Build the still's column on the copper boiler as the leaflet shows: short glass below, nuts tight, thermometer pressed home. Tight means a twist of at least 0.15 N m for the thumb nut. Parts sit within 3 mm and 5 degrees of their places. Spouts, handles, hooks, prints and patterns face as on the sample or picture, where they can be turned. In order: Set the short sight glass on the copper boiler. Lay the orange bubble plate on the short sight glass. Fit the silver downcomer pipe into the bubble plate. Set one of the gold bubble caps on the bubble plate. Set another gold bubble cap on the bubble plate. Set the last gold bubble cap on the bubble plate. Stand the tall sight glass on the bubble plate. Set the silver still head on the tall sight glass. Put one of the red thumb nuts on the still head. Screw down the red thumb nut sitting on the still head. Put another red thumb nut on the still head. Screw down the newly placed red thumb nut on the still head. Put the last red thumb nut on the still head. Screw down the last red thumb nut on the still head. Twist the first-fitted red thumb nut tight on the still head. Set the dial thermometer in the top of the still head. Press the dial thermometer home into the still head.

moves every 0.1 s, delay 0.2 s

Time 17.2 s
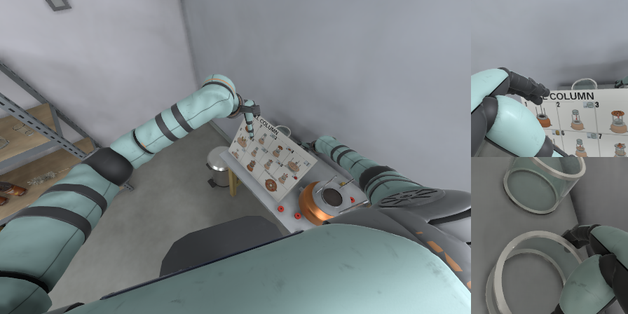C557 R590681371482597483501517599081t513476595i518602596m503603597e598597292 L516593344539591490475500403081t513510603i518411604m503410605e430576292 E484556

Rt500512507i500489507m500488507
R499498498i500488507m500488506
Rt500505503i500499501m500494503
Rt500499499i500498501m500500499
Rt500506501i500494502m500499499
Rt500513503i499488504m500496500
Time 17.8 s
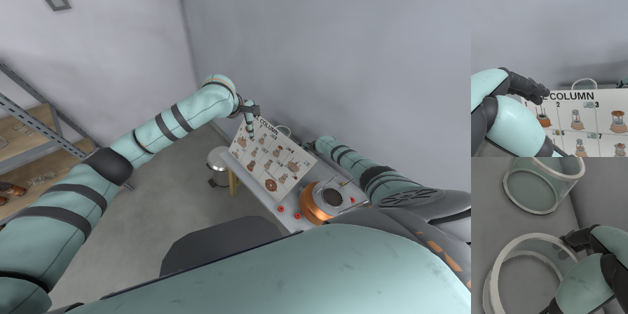C557 R590681371482597484501517599081t512482600i518595601m503592604e599597292 L517593344539591490475500403081t513510603i518411604m503410605e430576292 E484556

Rt501515504i499488503m500495501
Rt500515504i499486504m500491502
Rt500517504
Rm500491502
Rm501492502
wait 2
Li501500500m501500500
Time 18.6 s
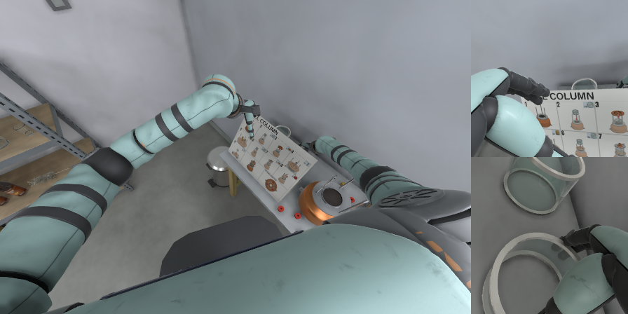C557 R590681371482597484501517599081t513485601i518592602m503592604e599597292 L517593344539591490475500403081t513510603i518411604m504410605e430576292 E484556

Li502500500
Lm502500500
Rt498517504
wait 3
R500491498500499500500
R501481496
R505471489500498500500
R508461481500495500500
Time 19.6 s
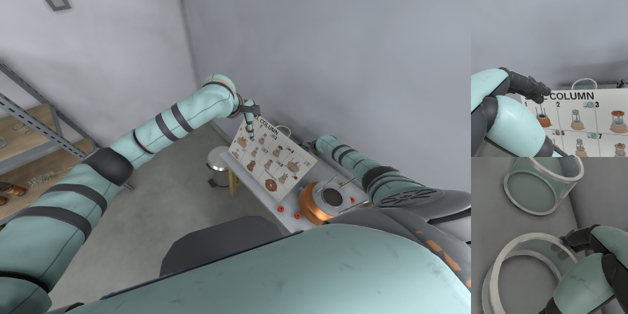C557 R591679370482597483501517599081t512485601i518592602m504592604e600596291 L517594344539591490475500403081t513510603i520411604m506411605e430576292 E484556

R510452474500493500500
R511447470500493501500
R510445469500492501500
R509444470499492501500
R508443470499491501500
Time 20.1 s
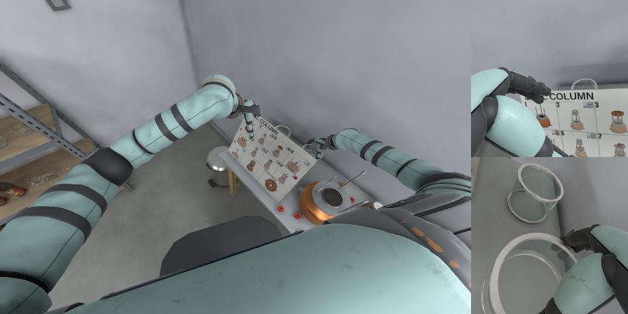C557 R596656358484597482490516598081t512485601i518592602m504592604e618582279 L516593344539591490475500403081t513510603i520411604m506411605e430576292 E484556

R507443470499490500500
R506445469499490500500
R502447468499490501500e507453476 Le501500500
R499449465499489501500e507480462 Le501500500
R501451461500487501500t501518504i500489504e507507450 Le501500500
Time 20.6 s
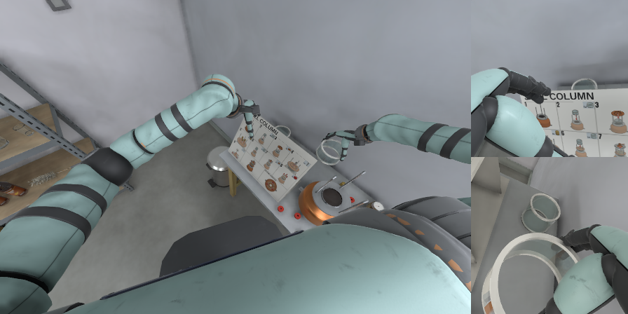C557 R600627342488597479473517595081t512485601i518592602m504592604e630549268 L516594344539591490475500403081t513510603i520411604m506411605e429576292 E484556

R502457454500486501500e504527443
R503467448499486500500e497539445
R503482448499487500500e491541452
R502494454499490500500e488533459
R502502466499493500500
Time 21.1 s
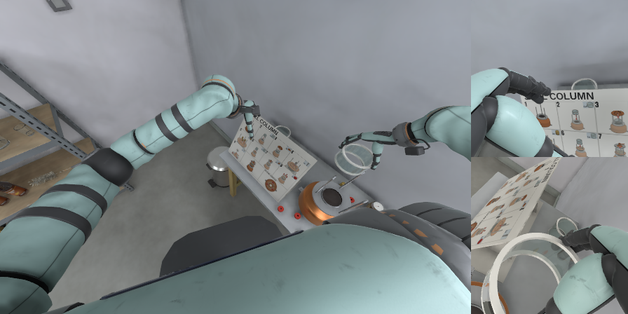C557 R601607318493597477451517586081t513485601i519593602m504592604e632555241 L516594344539591490475500403081t513510603i520411604m506411605e430576292 E484556

R501504479499495500500e493512482
R500504489e496509492
hold
R500498499
hold
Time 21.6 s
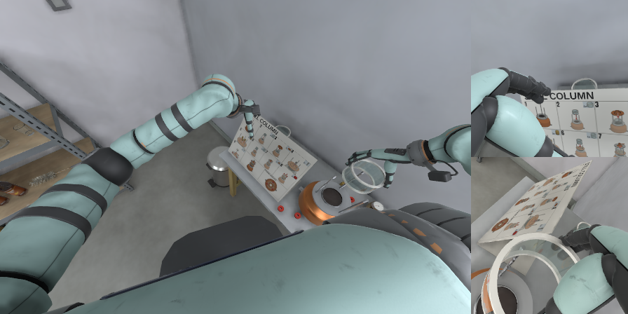C557 R602608305496597476443518580081t513485601i519594602m504592604e627565227 L516593344539591490475500403081t513510603i520411604m506411605e430576292 E484556

R499499499
R499505498501498500500
R500513498501497500500
R501522498501497500500
R500530499501497499500
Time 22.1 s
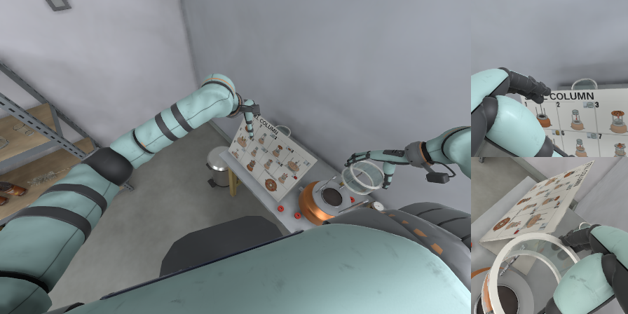C557 R602610305496597476441517579081t513485601i519594602m504592604e627566226 L516593344539591490475500403081t513510603i520411604m506411605e430576292 E484556

R499536499
R499540499i498487504e487529500
R499541499e485531501
R499541499e485528501
R499537499e486524502
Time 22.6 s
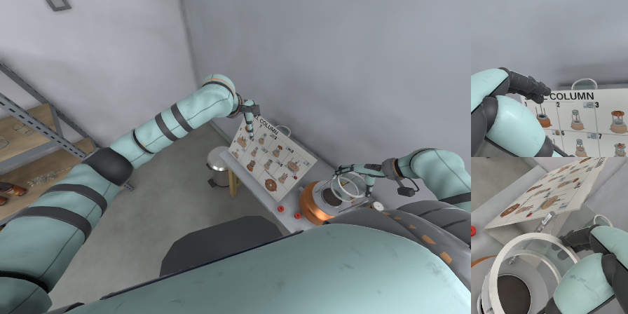C557 R603631305497597476439517577081t513485601i518594602m504592604e622579226 L516593344539591490475500403081t513510603i520411604m506411605e430576292 E484556

R499530498e488519502
R499520498e491513502
R500512499
R500508499
R499506499
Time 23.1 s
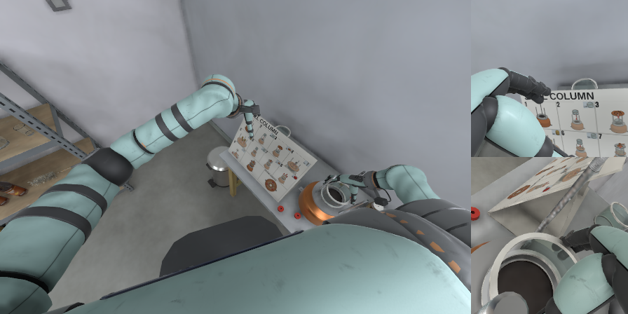C557 R602649305497597476439517577081t513485601i517594602m504592604e615591227 L516594344539591490475500403081t513510603i520411604m506411605e430576292 E484556

R499502499
Rt498518503
hold
hold
R500498499
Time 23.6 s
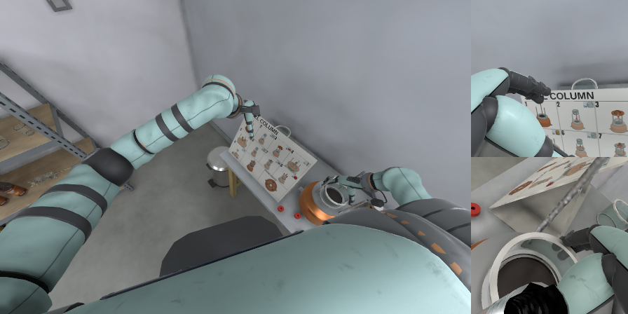C557 R603651305498597477439517577081t514485601i518594602m503592604e614593228 L517594344539591490475500403081t513510603i520411604m506411605e430576292 E484556

hold
Rt497517503i500486504
hold
R499498499500500500500
hold
hold
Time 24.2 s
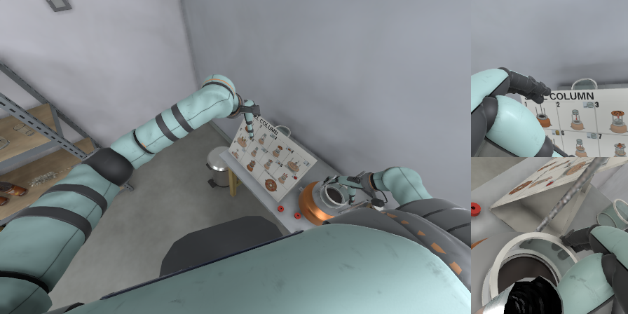C557 R603651305498597476439518577081t513486602i518593602m504592604e614592228 L516594344539591490475500403081t513510603i520411604m506411605e430576292 E484556

hold
Rt498513503i499491503m501493501
Rt499504501i500497501m500498500
Rt500499500i500501500m500501500
Rt500499499i500501499m500501499
Rt500499499i500501499m500502499
Rt500499498i500502498m500503498
Rt500495497i500505497m500506496
Rt499495497m500504497
Rt500498499i499502499
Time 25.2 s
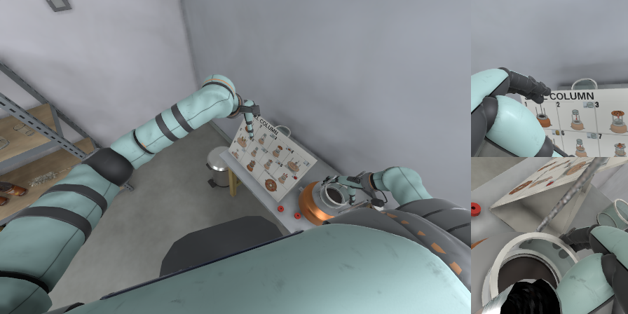C557 R603651305498597476439518577081t513483600i519596600m504595603e614592228 L516594344539591490475500403081t513510603i520411604m506411605e430576292 E484556

hold
hold
hold
R499492499
R499484499
R499477499
